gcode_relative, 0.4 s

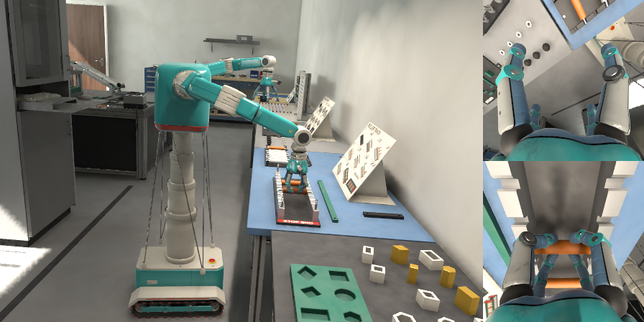R 452 -577 58, -1 1 -100, -58 81 1, 28, tips 0 -21 121, 20 0 122, 0 21 122, -21 0 122. L 472 337 295, 0 0 -100, 0 -100 0, 126, tips 0 73 123, 73 0 123, 0 -73 123, -73 0 123. Base. Camera 70 -1944 559, 12 95 -27, 99 -11 6

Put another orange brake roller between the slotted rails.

T1 G91 G1 X-0.5 Y-0.2 Z-8.4 A0.0 B0.0 C0.0 S13.5
T1 M100 (middle) 1.0 -0.1 0.9
T1 M100 (ring) -0.9 0.0 0.0
